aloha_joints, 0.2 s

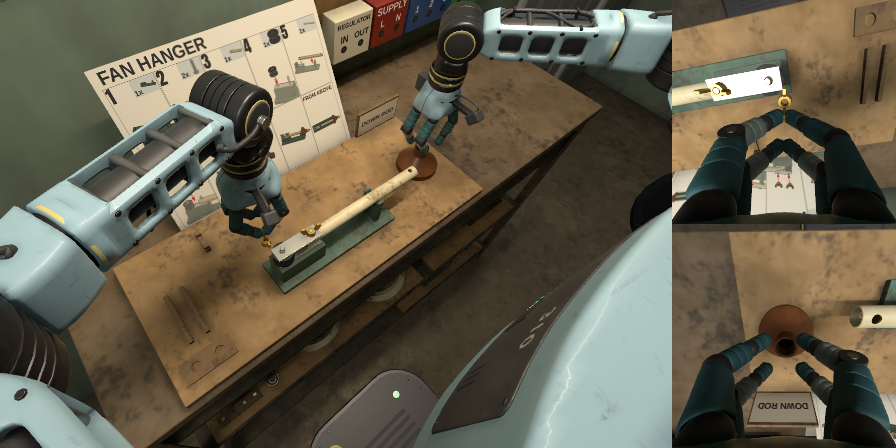R joints 75 70 -86 106 82 -82 -52, 449 -335 96, 0 -1 -100, 3 100 -1, 25, tips 19 -21 131, 19 21 131, -19 21 131, -19 -21 131. L joints 87 23 -94 92 -93 85 146, 472 46 127, 0 0 -100, 22 98 0, 0, tips 19 7 130, 19 -7 131, -19 -6 130, -19 5 130. Torso joints 754. Base. Camera 161 178 625, 39 -38 -84, -65 -76 5
[1.517, 0.405, -1.638, 1.600, -1.626, 1.487, 2.552, 0.00, 0.019, 0.007, 0.130, 0.019, -0.007, 0.131, -0.019, -0.006, 0.130, -0.019, 0.005, 0.130, 1.309, 1.229, -1.496, 1.850, 1.425, -1.432, -0.913, 0.22, 0.019, -0.021, 0.131, 0.019, 0.021, 0.131, -0.019, 0.021, 0.131, -0.019, -0.021, 0.131, 0.754, 0.000, 0.000, 0.000]

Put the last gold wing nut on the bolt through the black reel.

[1.518, 0.395, -1.626, 1.603, -1.623, 1.492, 2.774, 0.00, 0.019, -0.005, 0.124, 0.019, 0.013, 0.120, -0.019, 0.010, 0.121, -0.019, -0.011, 0.121, 1.309, 1.229, -1.496, 1.850, 1.425, -1.433, -0.913, 0.23, 0.019, -0.021, 0.131, 0.019, 0.021, 0.131, -0.019, 0.021, 0.132, -0.019, -0.021, 0.131, 0.754, 0.000, 0.000, 0.000]
